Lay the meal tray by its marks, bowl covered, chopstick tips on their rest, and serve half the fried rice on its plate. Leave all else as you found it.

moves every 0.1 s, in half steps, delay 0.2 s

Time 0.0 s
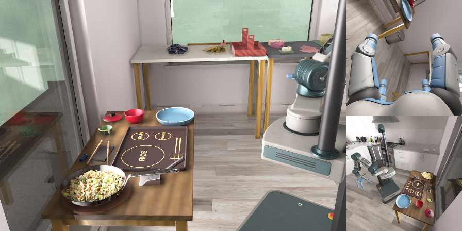C524 R647638635416540536521462590160t500407658i593500658m500593658r407500658e686554590

hold
E509501
E533502
E566504
E598506
E623507
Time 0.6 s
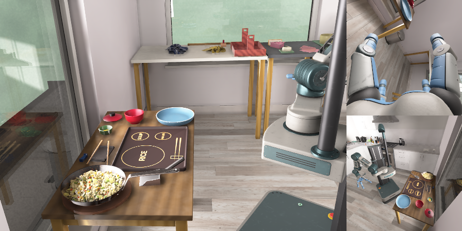C524 R647638635416540536521462590160t500407658i593500658m500593658r407500658e686554590

E635508
E632507
E614506
E584505
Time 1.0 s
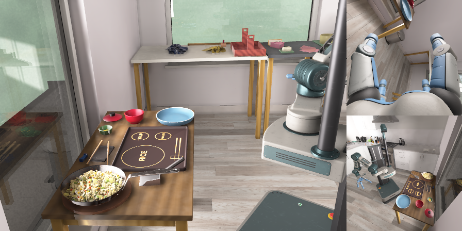C524 R647638635416540536521462590160t500407658i593500658m500593658r407500658e686554590

hold
hold
hold
hold
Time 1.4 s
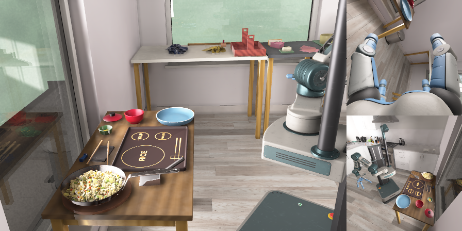C524 R647638635416540536521462590160t500407658i593500658m500593658r407500658e686554590

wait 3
R500498500
R500490500e500490500
R500478500e500478500
R500466500e500464500
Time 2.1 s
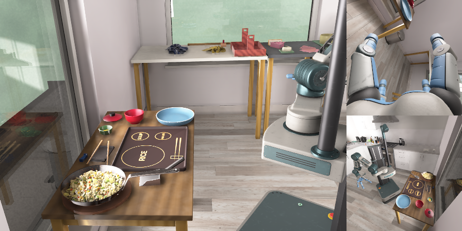C524 R647638635416540536521462590160t500407658i593500658m500593658r407500658e686554590

R500454500e500456500
R500444500e495448497
R500448500e495452497
R500458500e500460500
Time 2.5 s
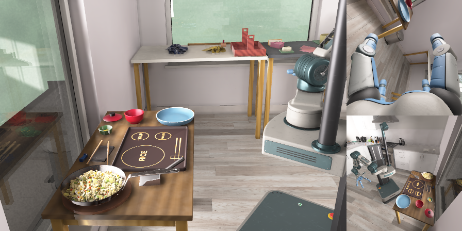C524 R647631635416540536521462590160t500407658i593500658m500593658r407500658e685548590

R500462500e502462499
R500462500e500462500
R499460498e500460500
R500456500e500456500
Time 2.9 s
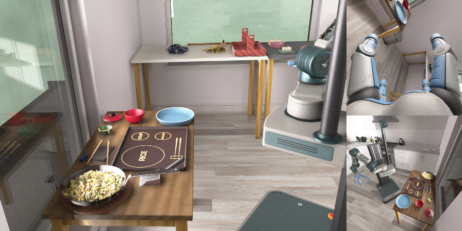C524 R647621635416540536521462590160t500407658i593500658m500593658r407500658e685538590

R500454500e500454500
R500456500e500456500
R498458501e500456500
R498458501e502458501
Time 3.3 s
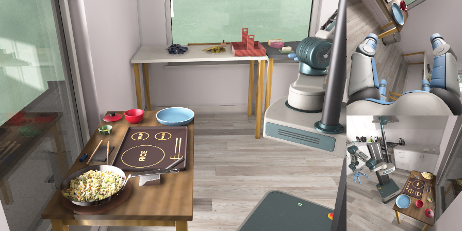C524 R647612635416540536521462590160t500407658i593500658m500593658r407500658e685529590

R500462500e504460501
R502472499e507466502
R500486500e505482503
hold
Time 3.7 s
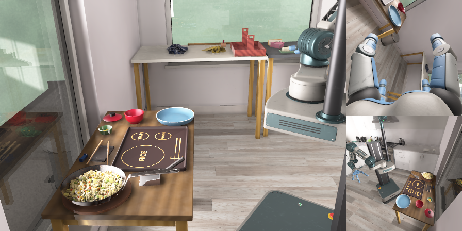C524 R647603635416540536520462590160t500407658i593500658m500593658r407500658e685520590

hold
hold
hold
hold
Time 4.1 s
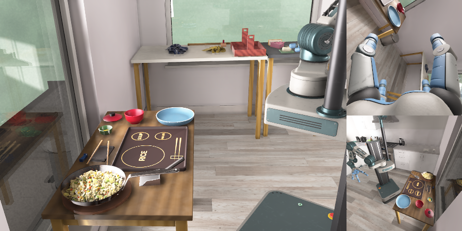C524 R647602635416540536521462590160t500407658i593500658m500593658r407500658e686518590

B504500504
B513500512
B525501524
B536501535
B546502543
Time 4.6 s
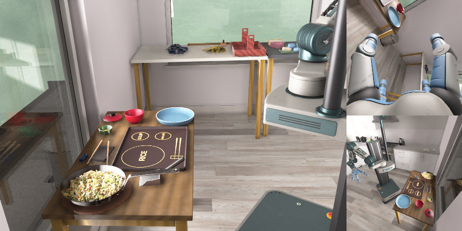C524 R644601636415539535520462590160t500407658i593500658m500593658r407500658e683518592

B553502549
R496500501 B559503555
B563503558
B565504560
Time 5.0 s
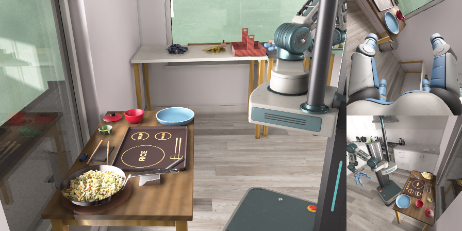C524 R615602647411539524508462592160t500407658i593500658m500593658r407500658e659518608

B564504559
B561503556
B556503549
B549502544
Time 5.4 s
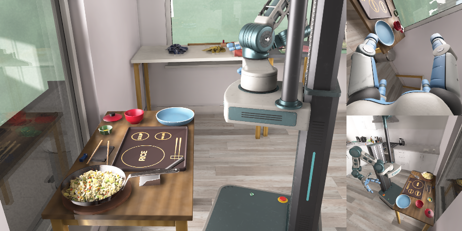C524 R570602657408540507491462592160t500407658i593500658m500593658r407500658e621518627

B540502536
B529501526
R504498499 B518501516
hold
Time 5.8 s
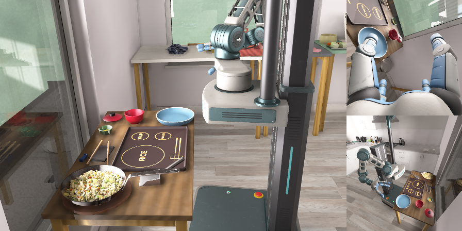C524 R535602658408540494478462590160t500407658i593500658m500593658r407500658e590518635

hold
hold
R500500500
hold
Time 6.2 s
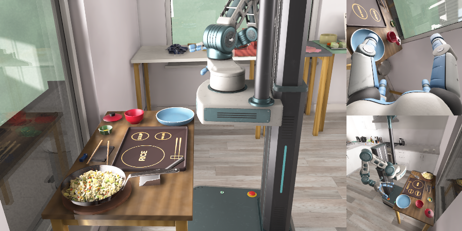C524 R528601658409540492476462589160t500407658i593500658m500593658r407500658e583518637

hold
B500500500 E498501
E480506
E449514
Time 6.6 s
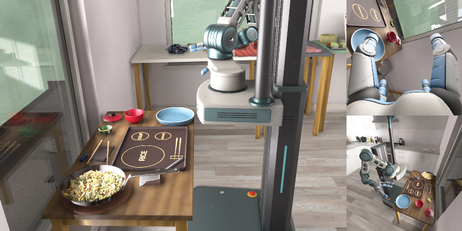C524 R528601658408540492476462589160t500407658i593500658m500593658r407500658e584518637

E416523
E393529
E388531
E402527
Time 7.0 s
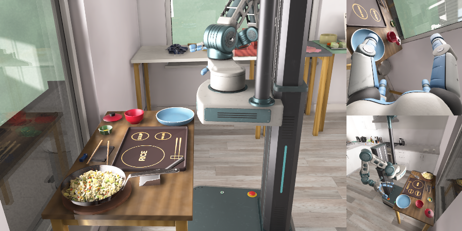C524 R528601658409540492476462589160t500407658i593500658m500593658r407500658e584518637

E434518
hold
hold
hold
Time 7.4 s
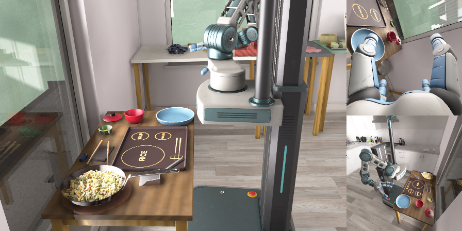C524 R528602658409540492476462589160t500407658i593500658m500593658r407500658e584518637

hold
hold
hold
R499514494502500495500t500502500i498500500m500498500r502500500
R498528486505500487500t500512500i488500500m500488500r512500500
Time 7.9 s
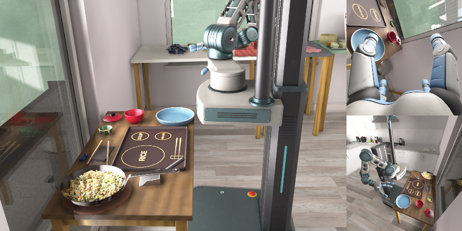C524 R528601658409540492476462589160t500407658i593500658m500593658r407500658e584518637

R495538480506500480500
R497544479507500477500t500511500i489500500m500489500r511500500
R498548477507498477500t500511499i490500499m500490499r510500499
R498550477506498475500t500511500i489500500m500489500r511500500e458488484
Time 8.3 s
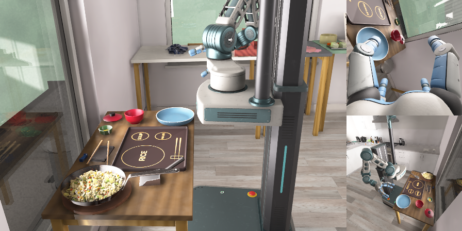C524 R528607655412547493473461588149t500416658i584500658m500584658r416500658e580516635

R496550477506500475500t500511500i489500500m500489500r511500500e451490480
R494548477506500475500t500512500i489500500m500489500r511500500e449492479
R495548476506498475500t500512500i489500500m500489500r511500500e452494482
R498548477506498475500t500511500i489500500m500489500r511500500e455498483
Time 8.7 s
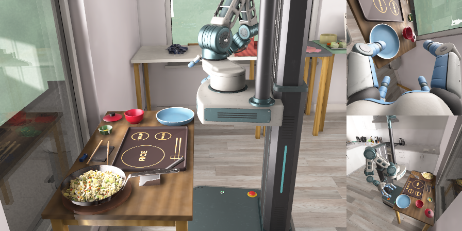C524 R528617651421561496466462586124t500429658i572500658m500572658r428500658e573514631

R496548477506498475500t500512500i489500500m500489500r511500500e455500483
R495548476506498475500t500512500i489500500m500489500r511500500e458504486
R495548476506498475500t500512500i488500500m500488500r512500500e460502485
R496548477506498475500t500512500i488500500m500488500r512500500e461506487
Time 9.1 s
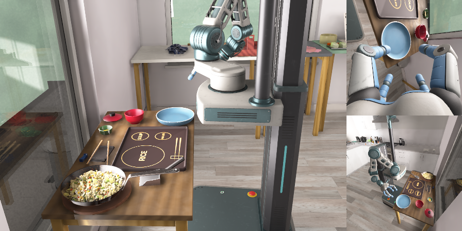C524 R527628646432573499459464584097t500443658i560500658m500560658r440500658e564513628

R496550477506498475500t500505500i488500500m500488500r512500500e461510487
R495550476506498475500t500506500i494500500m500494500r506500500
R495548476506498475500i494500500m500494500r506500500
R498546477504500476500t500503499i496500499m500496499r504500499
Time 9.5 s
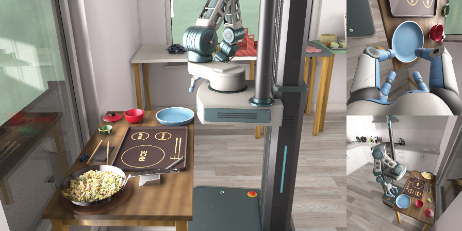C524 R527639641445584502452467581070t500457658i547500658m500547658r453500658e557515625

R497540479504500480500t500508498i488500497m500488497r512500497
R498530486504498485500t500500499i498500500m500498500r502500500
R498516492502498490500t500499500e461510467
Rt500496501i503500501m500503501r497500501
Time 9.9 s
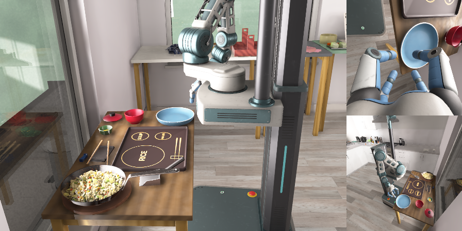C524 R526649637459591505447472580059t500462657i540500657m500540657r460500657e554518626

hold
hold
hold
hold
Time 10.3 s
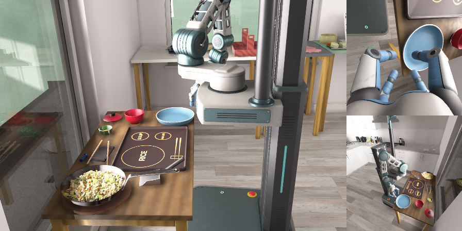C524 R526651635463593506445473579059t500461657i539500657m500539657r461500657e549520622

R495516498t500505500i495500500m500495500r505500500
R488532499e498532505
R483542497i495500500m500495500r505500500e495540504
R481544498t500505500i495500500m500495500r505500500e494542507
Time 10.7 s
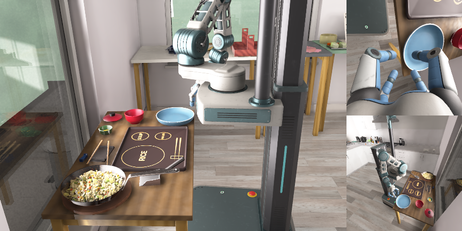C524 R526652636463593505445473579058t500461657i539500657m500539657r461500657e549521623

R482544499i495500500m500495500r505500500e498542514
R484542503t500505500i495500500m500495500r505500500e500540520
R486534502t500505500i495500500m500495500r505500500
R490528502t500505500i495500500m500495500r505500500
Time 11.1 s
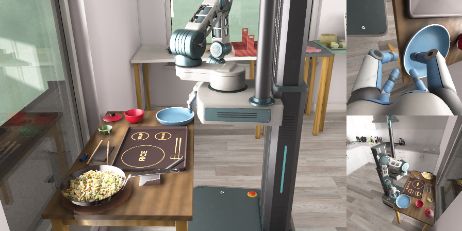C524 R522661635463593505445474579045t500468657i532500657m500532657r468500657e549530625

R494516501t500505500i495500500m500495500r505500500
Rt500505500i495500500m500495500r505500500
Rt500505500i495500500m500495500r505500500
R500500500t500505500i495500500m500495500r505500500
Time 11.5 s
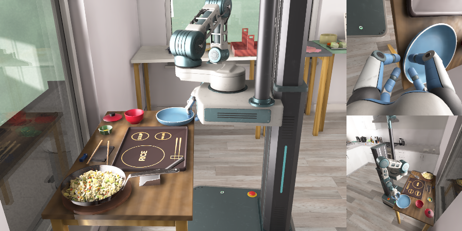C524 R520667636463593505445474579034t500474657i527500657m500527657r473500657e549536628

Rt500505500i495500500m500495500r505500500
Rt500505500i495500500m500495500r505500500
Rt500505500i495500500m500495500r505500500
Rt500505500i495500500m500495500r505500500
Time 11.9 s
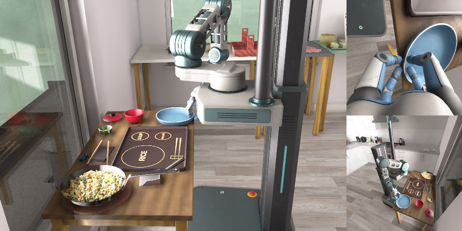C524 R520667636463593505445474579022t500480657i521500657m500521657r479500657e549536628

Rt500505500i495500500m500495500r505500500
Rt500505500i495500500m500495500r505500500
Rt500501500i499500500m500495500r505500500
Rt500506497i491500495m500491495r509500495
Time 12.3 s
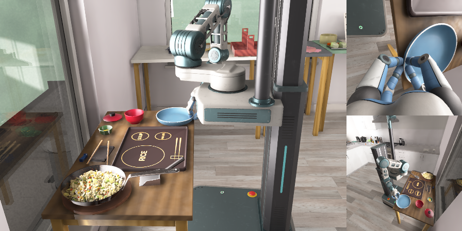C524 R520667636463593505445474579011t500485658i516500658m500516658r485500658e549536628

Rt500515490i476500485m500477485r522500485
Rt500523484i465500474m500466474r534500474
Rt500524483i464500472m500465472r535500472
R500488500t500523485i466500474m500466474
R500470500
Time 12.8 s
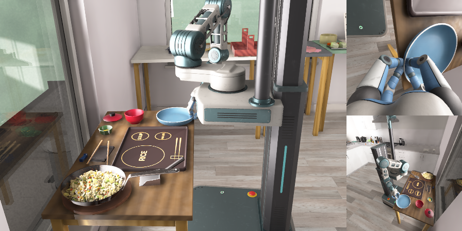C524 R520667636463593505445474579004t500488656i512500656m500512657r488500656e549536628

R500448500r534500474
R500428500e467434451
R494418496500498500500e451430437
R482416490501492502500e445434428
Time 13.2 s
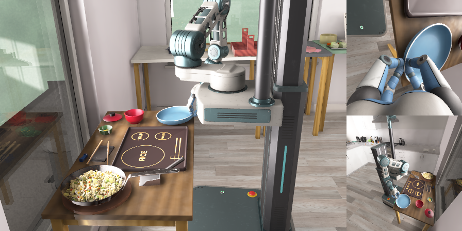C524 R520662636463593505445474579003t500489656i512500656m500511656r489500656e546530626

R465422481500482500500e436446428
R448432473502472499500e433458430
R434446462501466497500e432470434
R430456457501462497500e437476434
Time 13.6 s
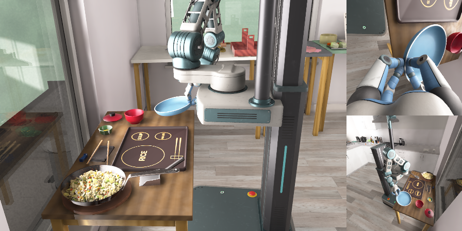C524 R517645634465594503440475576004t500489656i512500657m500512657r488500656e534516611

R428466454502462499500e448486440
R429476447500462500500e457492445
R431484441500462500500e462496451
R433492436500462500500i465500473m500466473e465500461
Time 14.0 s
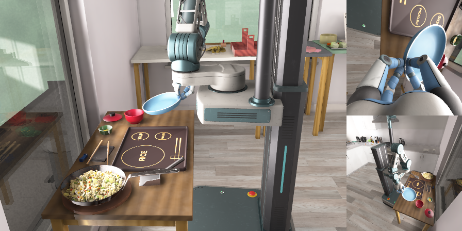C524 R502636625469595495421477557004t500489656i512500657m500512657r488500656e520510597

R438496432498462501500e470502459
R443498427497462503500e476506462
R449498422496462506500e482502464
R455498422496462506500e483504464
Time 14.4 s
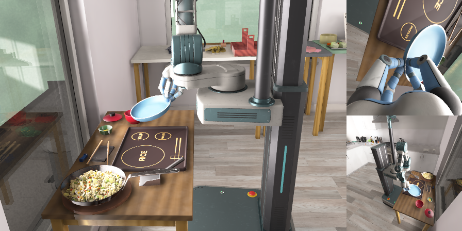C524 R488635612474596487408480534004t500489656i512500657m500512657r488500656e511509587

R461504419495462504500e484508465
R466510417495462504500
R472522420495462504500
R478534424494462507500
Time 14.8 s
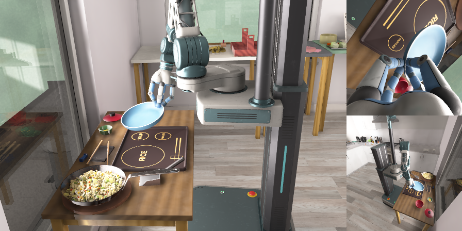C524 R479635595478595479403479508004t500489656i512500657m500512657r488500656e507510578

R482542427493464508500
R486546432492466506500
R491546447494474505500
R494544468495484504500
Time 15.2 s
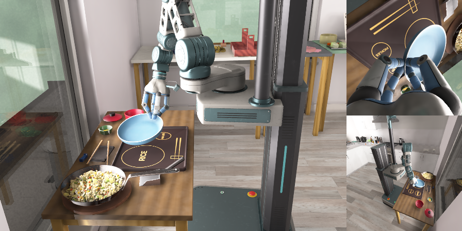C524 R474642578482594471405476482004t500489656i512500657m500512657r488500656e501514578

R498542486497492503500
R499542494
R501542497
R500542500e492542526
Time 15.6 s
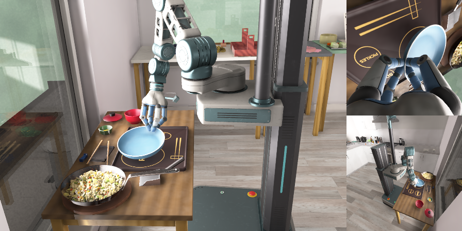C524 R472653570485593467409474469004t500489656i512500657m500512657r488500656e494522582

R501540502
R501536502t500521486i465499472m500466472r533499474
R501524502
R500510500
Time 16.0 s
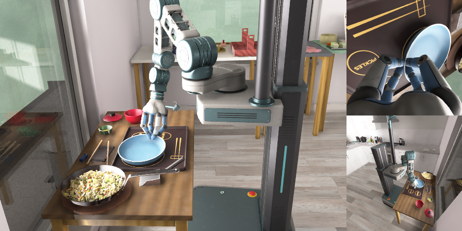C524 R472662569485593466409474469003t500489656i512500656m500511656r489500656e491531587

Ri466499473m500466473r534499474
hold
hold
R500500500t500515491i475499483m500475483r525499483
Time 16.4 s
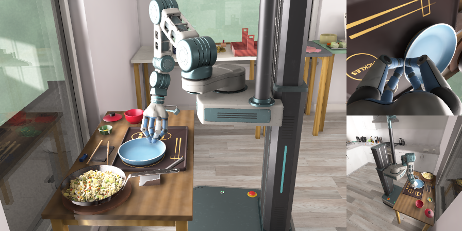C524 R472665570484593466409473469003t500489656i511500656m500511656r489500656e490534589

Rt500505498i492500496m500492496r508500496
Rt500499500i501500500m500501500r499500500
Rt500497500i503500500m500503500r497500500
Rt500495500i505500500m500506500r495500500
Rt500482500i520500500m500520500r481500500
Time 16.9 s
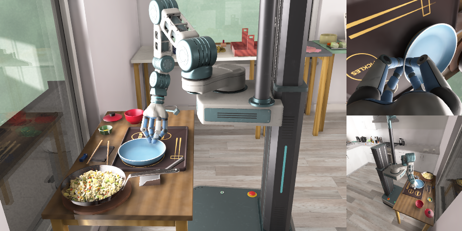C524 R472666570484593466409473469007t500487656i513500657m500513657r487500657e490534589

Rt500473499i530500499m500531499r470500499
Rt500478500i523500500m500523500r478500500
Rt500489501i511500500m500511500r489500500
hold
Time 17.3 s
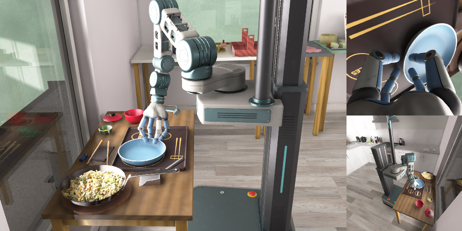C524 R472665570484593466409473469049t500466656i534500657m500534657r466500657e490534589

Ri498500500m500498500r501500500
Rt500505499i490500498m500490498r510500498
R500498500t500510497i483500495m500483495r517500495
R502484504t500499501i502500501m500501501r498500501
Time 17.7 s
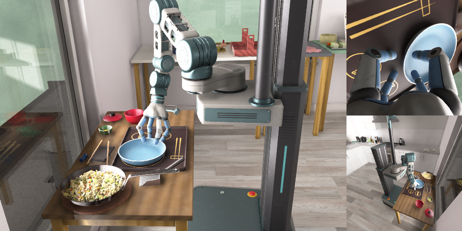C524 R472665570484593466409473469059t500461657i539500657m500539657r461500657e490534589

R502466510500502500500i507500502m500507502
R501456522501508497500
R496454535502516495500
R491466548504526494500
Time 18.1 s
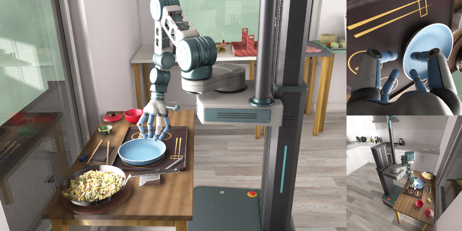C524 R472661571484593466408473470055t500462658i536500657m500536657r464500657e492531588

R487480554504532494500
R486486555504536494500
R485488553504536494500
R488490545504538494500
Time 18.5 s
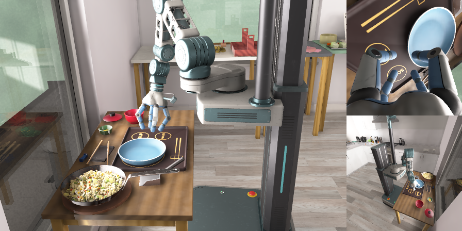C524 R470654581482594472403478488059t500461658i539500657m500539657r461500657e495524587

R490492540504538494500
R491494533505536496500
R494496529505536496500
R495496527505538496500
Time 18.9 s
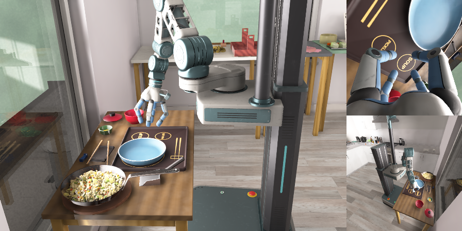C524 R468652591480596480403483514059t500461658i539500657m500539657r461500657e495522587

R492494526504538498500
R492494526504536500500
R492494526504536498500
R494496525502538499500
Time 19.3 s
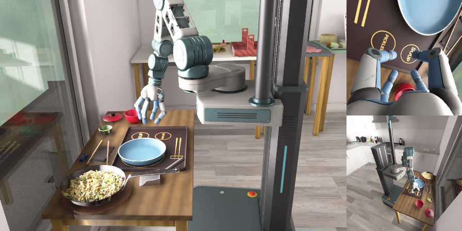C524 R466651596478597488410484540059t500461658i539500657m500539657r461500657e495521586

R493496527503538501500
R493494527503538503500
R493492527503536503500
R494494529503536503500e503498492
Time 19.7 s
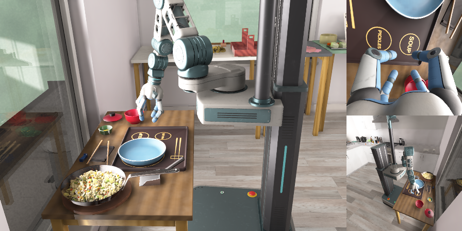C524 R465650602476597496424483562059t500461658i539500657m500539657r461500657e495520586

R493494532502538504500e504502494
R490492535502538504500
R490492540502536505500
R487492548502536505500
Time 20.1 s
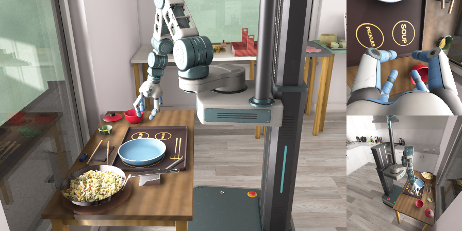C524 R463649609474596505444481580059t500461658i539500657m500539657r461500657e496519585

R488490550501536506500
R486488551501534506500
R488490550502532505500
R489492538502524505500
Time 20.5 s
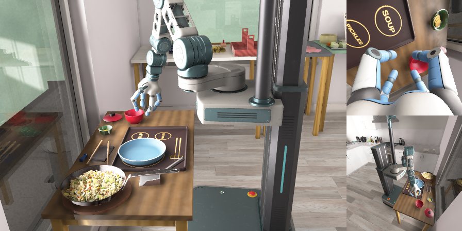C524 R461647619472595513467478592059t500461658i539500657m500539657r461500657e495519586

R494494525502516504500
R497496512501508502500
hold
R500500500
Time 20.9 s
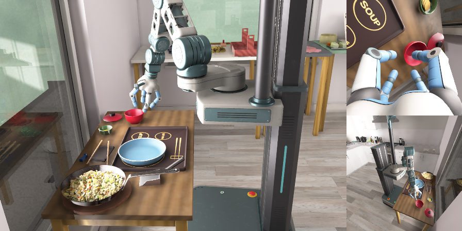C524 R459646626472594518483476596059t500461658i539500657m500539657r461500657e494520587

hold
Rt500502499i499500500m500499500r501500500
R496510502t500506499i495500500m500495500r505500500
R493526503t500506500
R490538507i495500500m500495500r505500500
